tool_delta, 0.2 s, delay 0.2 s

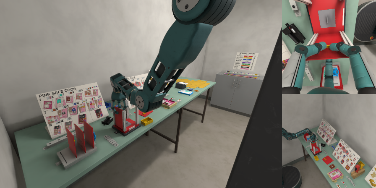R -138 406 757, 1 100 2, 19 2 -98, 13, tips 0 -16 152, 9 5 150, -16 9 153. Base. Camera 559, 0 35 94, 100 -1 0

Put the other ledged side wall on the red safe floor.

R500499492500500500508t500497500i507504502m499500499 B500500500
